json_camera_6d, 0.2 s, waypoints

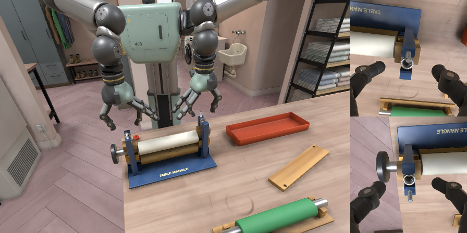R -168 24 609, 5 85 53, 96 -20 22, 59, tips 0 -39 145, 23 103 129, 0 38 146, -23 102 129. L 101 -21 666, 5 85 52, 95 -20 24, 60, tips 0 40 145, 23 -103 129, 0 -38 146, -23 -99 132. Base. Camera 544, -5 -85 -52
{"right": {"position": [-0.168, 0.024, 0.609], "rotation": [-0.287, -0.492, 0.822, 0.956, -0.195, 0.217], "gripper": 0.059, "thumb": [0.000, -0.039, 0.145], "index": [0.023, 0.103, 0.129], "middle": [0.000, 0.038, 0.146], "ring": [-0.023, 0.102, 0.129]}, "left": {"position": [0.101, -0.021, 0.666], "rotation": [-0.304, -0.483, 0.821, 0.951, -0.199, 0.235], "gripper": 0.060, "thumb": [0.000, 0.040, 0.145], "index": [0.023, -0.103, 0.129], "middle": [0.000, -0.038, 0.146], "ring": [-0.023, -0.099, 0.132]}, "base": [0.000, 0.000, 0.000]}

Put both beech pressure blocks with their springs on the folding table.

{"right": {"position": [-0.166, 0.031, 0.613], "rotation": [-0.287, -0.492, 0.822, 0.956, -0.196, 0.217], "gripper": 0.060, "thumb": [0.000, -0.039, 0.145], "index": [0.023, 0.103, 0.129], "middle": [0.000, 0.037, 0.146], "ring": [-0.023, 0.102, 0.130]}, "left": {"position": [0.102, -0.012, 0.672], "rotation": [-0.296, -0.486, 0.822, 0.954, -0.195, 0.228], "gripper": 0.061, "thumb": [0.000, 0.040, 0.145], "index": [0.023, -0.103, 0.129], "middle": [0.000, -0.038, 0.146], "ring": [-0.023, -0.103, 0.128]}, "base": [0.000, 0.000, 0.000]}
